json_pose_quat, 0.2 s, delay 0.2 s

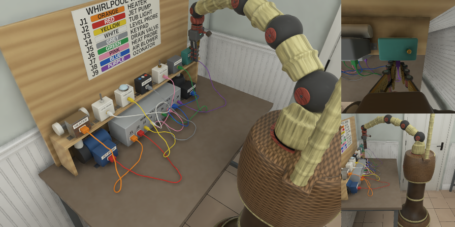R 733 -400 1088, -1 -1 -100, 5 -100 1, 13. Base. Camera -1 756 1777, 48 -60 -64, -78 -62 -1
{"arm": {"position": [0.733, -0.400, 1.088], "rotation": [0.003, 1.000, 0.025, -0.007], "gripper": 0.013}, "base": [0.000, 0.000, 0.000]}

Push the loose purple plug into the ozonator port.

{"arm": {"position": [0.745, -0.399, 1.088], "rotation": [0.005, 1.000, 0.026, -0.002], "gripper": 0.000}, "base": [0.000, 0.000, 0.001]}
